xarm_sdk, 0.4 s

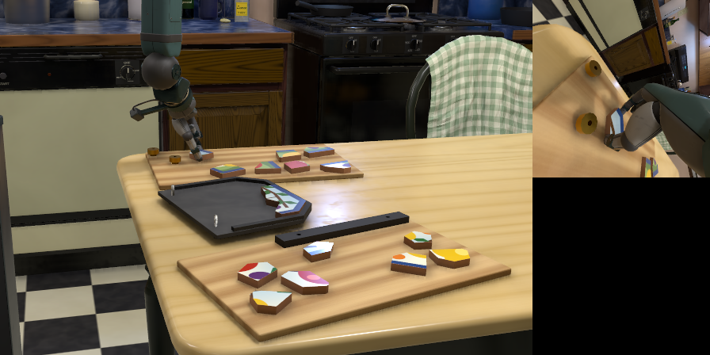R 275 437 772, 40 2 -92, -5 100 0, 30, tips 16 15 124, 15 76 126, 6 44 63. Base. Camera 409 -1138 1198, 1 96 -29, 100 0 2
arm.set_servo_cartesian([275.3, 436.6, 772.4, -179.9, 23.7, -177.2])
arm.set_gripper_position(264)
arm.move_thumb(15.9, 15.2, 124.2)
arm.move_index(15.0, 76.0, 125.5)
arm.move_middle(6.3, 43.9, 62.9)
base.move(0.0, 0.0, 0.0)

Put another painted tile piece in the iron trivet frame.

arm.set_servo_cartesian([279.9, 424.7, 811.2, -180.2, 26.1, -176.4])
arm.set_gripper_position(132)
arm.move_thumb(16.3, 28.8, 122.3)
arm.move_index(16.4, 62.0, 123.4)
arm.move_middle(6.3, 43.9, 62.8)
